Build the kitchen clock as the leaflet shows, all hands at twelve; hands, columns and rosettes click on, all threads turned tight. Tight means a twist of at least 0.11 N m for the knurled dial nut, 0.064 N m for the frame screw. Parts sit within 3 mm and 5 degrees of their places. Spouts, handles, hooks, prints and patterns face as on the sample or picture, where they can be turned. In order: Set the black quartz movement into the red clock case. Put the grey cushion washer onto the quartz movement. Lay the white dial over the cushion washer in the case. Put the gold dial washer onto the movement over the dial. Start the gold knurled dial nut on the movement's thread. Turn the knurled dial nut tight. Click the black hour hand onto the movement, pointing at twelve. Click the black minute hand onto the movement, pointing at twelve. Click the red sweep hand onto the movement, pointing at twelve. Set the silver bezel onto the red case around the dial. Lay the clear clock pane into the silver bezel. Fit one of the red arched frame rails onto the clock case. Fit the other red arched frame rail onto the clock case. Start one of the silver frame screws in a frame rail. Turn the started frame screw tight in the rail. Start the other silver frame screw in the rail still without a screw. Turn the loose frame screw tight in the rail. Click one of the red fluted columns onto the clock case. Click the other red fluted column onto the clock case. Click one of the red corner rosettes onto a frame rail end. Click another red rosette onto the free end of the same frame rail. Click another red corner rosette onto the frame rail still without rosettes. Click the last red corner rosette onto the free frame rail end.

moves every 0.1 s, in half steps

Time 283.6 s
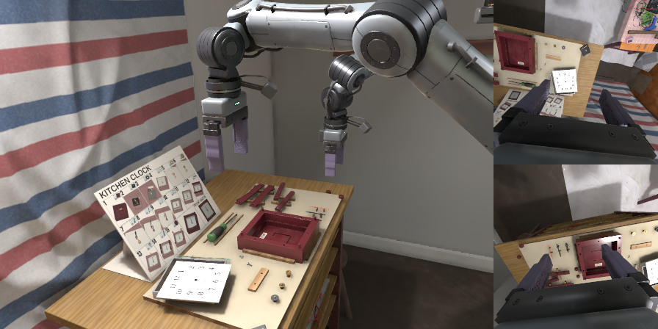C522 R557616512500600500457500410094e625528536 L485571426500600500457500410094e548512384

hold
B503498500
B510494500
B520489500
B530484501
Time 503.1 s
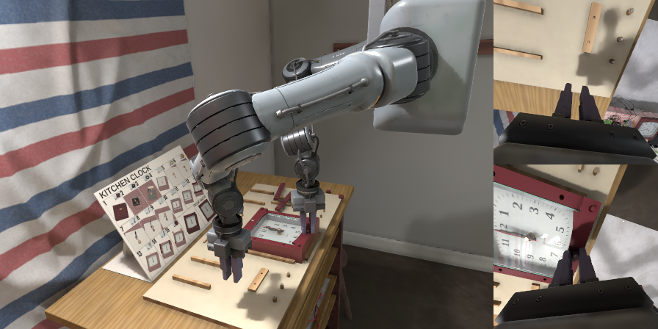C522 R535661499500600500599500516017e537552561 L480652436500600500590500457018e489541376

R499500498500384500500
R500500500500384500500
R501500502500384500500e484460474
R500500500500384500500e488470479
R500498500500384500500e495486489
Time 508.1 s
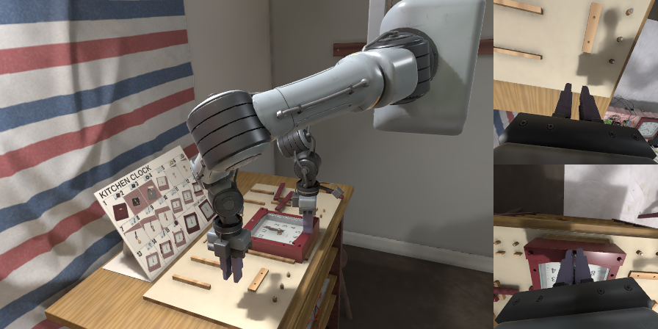C522 R535661498500600500480500402013e547569567 L480652436500600500590500457018e489541376

R500498500500504500500
hold
R500500500
hold
hold
R500500500500450500500
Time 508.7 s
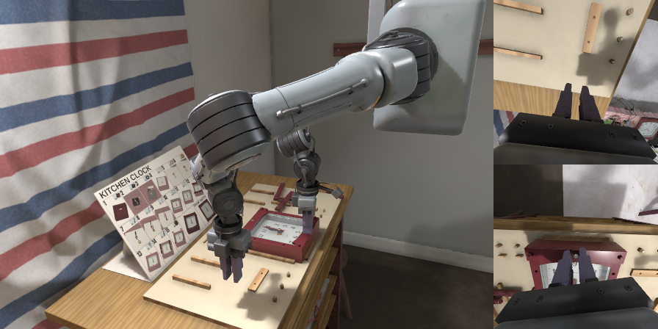C522 R535661498500600500484500401016e547569567 L480652436500600500590500457018e489541376

R500500500500400500500e480468494
R500500500500384500500
R500500500500384500500
R500500500500384500500e480466490
R500500500500384500500
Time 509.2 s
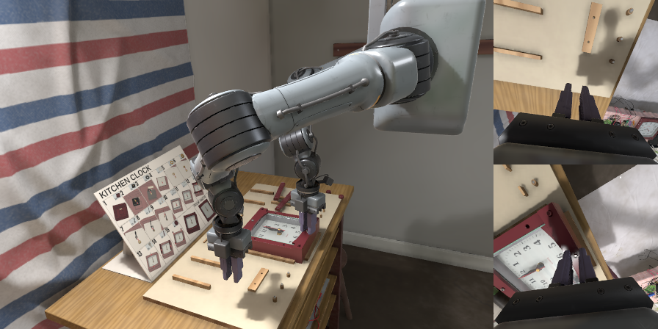C522 R535661498500600500574500433016e542560565 L480652436500600500590500457018e489541376

R499498498500384500500
R499500498499382498500e478460486
R500500500500384500500
R500498500498384501500e480458481
R502500499497384499500
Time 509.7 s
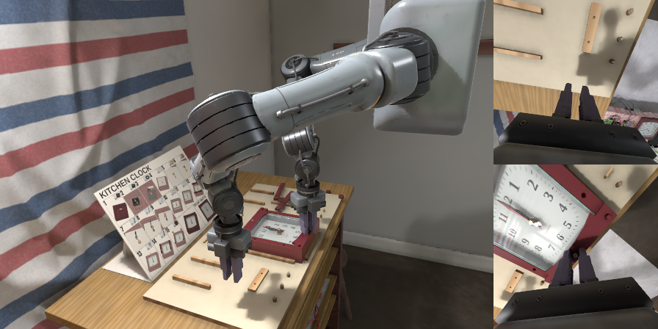C522 R535661498500600500588500547016e536550560 L480652436500600500590500457018e489541376

R498500501500384500500
R500500500500384500500e482460471
R500500500500384500500
R500498500500384500500e492480484
R500498500498384501500e502500504
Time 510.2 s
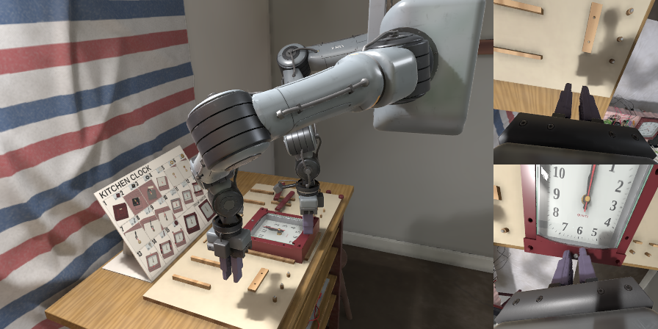C522 R535661498500600500496500600016e532541553 L480652436500600500590500457018e489541376

R500500500498384501500e503504505
R500500500500382500500e499500498
R500500500500384500500e500500500
R500500500500384500500e502504504
R500500500500384500500e500500500
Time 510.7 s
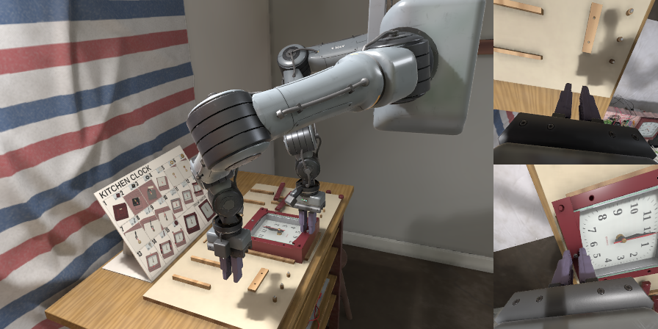C522 R535661498500600500408500540016e533541554 L480652436500600500590500457018e489541376

R500502500500384500500e499500498
R500500500500382500500e501502502
R500500500500382500500e500500500
R500500500500384500500e499498498
R500500500499392498484
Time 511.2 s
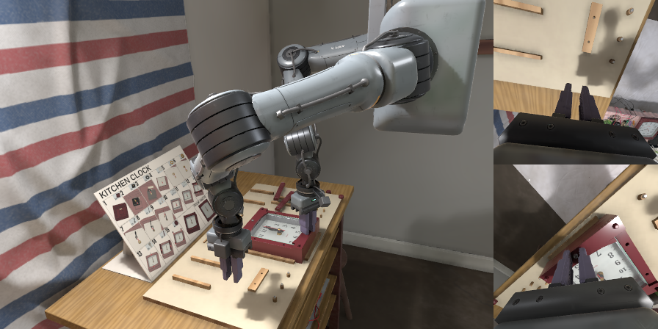C522 R535661498500600500424500436016e532541553 L480652436500600500590500457018e489541376

R500500500499434498500
R500500500500478500500
hold
hold
hold
